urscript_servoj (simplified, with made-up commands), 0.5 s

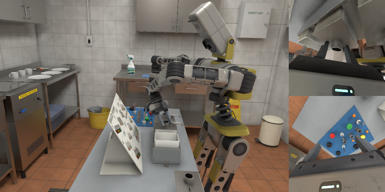R joints 121 92 -115 125 -88 95 -105, 311 -380 232, 0 0 -100, 67 74 0, 110. L joints 98 -9 -122 79 -60 93 20, 329 15 139, -32 50 -81, -84 -53 0, 50. Torso joints 465. Base. Camera 629 1033 607, -16 -94 -29, -99 16 2
right: servoj([2.1105, 1.6114, -2.0150, 2.1843, -1.5359, 1.6598, -1.8242])
right: rq_move(0)
left: servoj([1.7131, -0.1638, -2.1305, 1.3805, -1.0426, 1.6225, 0.3572])
left: rq_move(139)
set_torso([0.465])
set_base([0.000, 0.000, 0.0000])

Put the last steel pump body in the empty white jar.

right: servoj([2.1093, 1.6094, -2.0164, 2.1847, -1.5368, 1.6576, -1.8222])
left: servoj([1.9183, 0.0859, -2.0737, 1.6910, -1.0247, 1.5986, 0.3754])
